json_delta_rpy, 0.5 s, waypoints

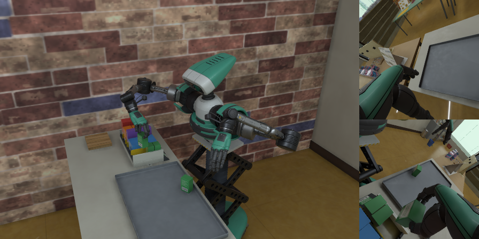R 430 -100 1030, 0 0 -100, -16 99 0, 45, tips 15 15 124, 23 76 125, 6 75 125, -10 42 56, -22 42 51. L 299 402 1085, -1 1 -100, -87 -50 0, 96, tips 15 12 123, 21 -106 124, 4 -106 125, -13 -107 122, -28 -104 102. Base. Camera 1098 1378 1914, -47 -76 -44, -85 53 0

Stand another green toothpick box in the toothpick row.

{"right": {"position": {"x": -5.6, "y": -39.4, "z": -9.4}, "rotation": {"roll": 0.2, "pitch": 0.2, "yaw": -18.7}, "grip": 0.32, "thumb": {"thumb_x": 1.1, "thumb_y": 18.0, "thumb_z": -2.9}, "index": {"index_x": -0.6, "index_y": -8.1, "index_z": -1.1}, "middle": {"middle_x": -0.3, "middle_y": -9.0, "middle_z": -2.3}, "ring": {"ring_x": -0.5, "ring_y": 0.5, "ring_z": -0.5}, "little": {"little_x": 0.5, "little_y": -0.4, "little_z": 0.3}}, "left": {"position": {"x": 0.0, "y": 0.2, "z": 0.3}, "rotation": {"roll": 0.1, "pitch": 0.0, "yaw": 0.0}}, "base": {"forward": 0.0, "left": 0.1, "turn_left": 0.0}}
